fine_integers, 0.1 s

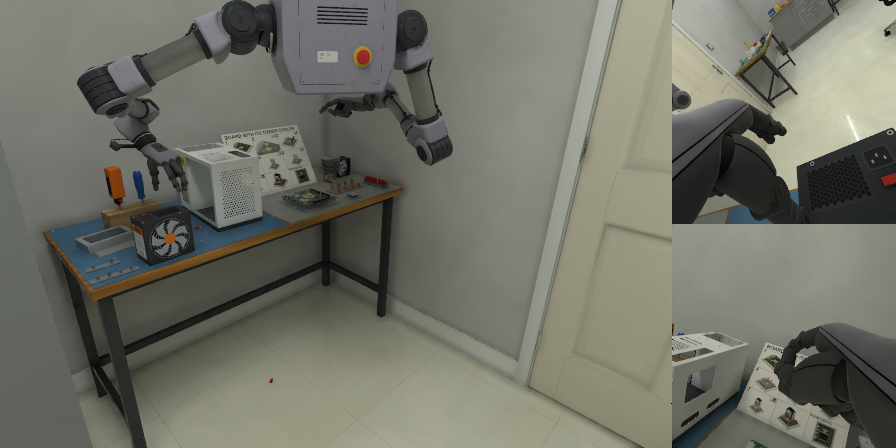R 418 -141 1110, 13 60 -79, 75 46 47, 0, tips 33 78 95, 26 110 121, 5 40 64, -11 38 58, -27 36 55. L 219 454 964, -8 -14 -99, 72 68 -15, 96, tips 15 13 123, 26 -105 124, 5 -107 125, -11 -40 66, -27 -37 59. Base. Camera -1097 343 1353, 88 -29 -38, -31 -95 1
41844,-14058,110989,-12406,-25490,-9394,0,3256,7816,9479,2644,10990,12118,500,4007,6382,-1126,3784,5842,-2682,3609,5471,21931,45399,96427,-12285,-28639,2517,9600,1544,1251,12271,2591,-10529,12448,500,-10668,12549,-1127,-3971,6597,-2697,-3725,5936,0,0,0

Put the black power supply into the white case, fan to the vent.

41838,-14086,110987,-12415,-25497,-9380,0,3284,7823,9476,2600,10997,12114,500,4017,6398,-1109,3788,5833,-2662,3543,5535,20116,48149,94131,-14229,-27709,1140,9600,1534,1277,12367,2646,-10614,12412,500,-10684,12547,-1122,-3971,6606,-2682,-3727,5944,-18,18,1
